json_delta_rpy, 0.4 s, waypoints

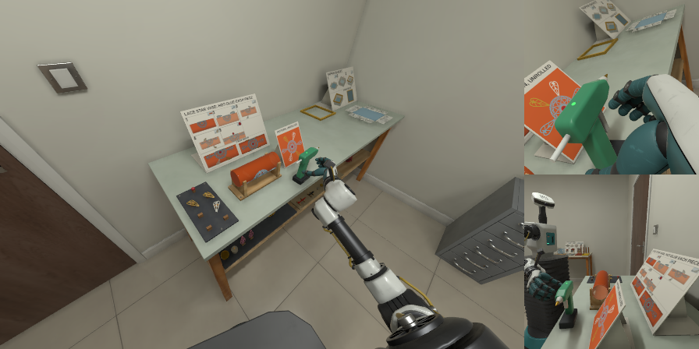R 571 -434 131, 85 25 -46, 36 -92 17, 74, tips 15 2 124, 21 91 125, 4 91 125, -13 92 122, -27 90 109. Base. Camera 120 -35 595, 68 -27 -68, -34 -94 3

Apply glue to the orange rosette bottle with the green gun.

{"arm": {"position": {"x": 25.9, "y": -25.8, "z": -17.4}, "rotation": {"roll": 13.6, "pitch": -3.1, "yaw": -4.9}, "thumb": {"thumb_x": -0.1, "thumb_y": -0.1, "thumb_z": 0.0}, "index": {"index_x": 0.0, "index_y": 0.5, "index_z": 0.7}, "middle": {"middle_x": 0.0, "middle_y": -0.1, "middle_z": 0.0}, "ring": {"ring_x": 0.0, "ring_y": -0.2, "ring_z": 0.0}, "little": {"little_x": -0.9, "little_y": 3.7, "little_z": -1.6}}}
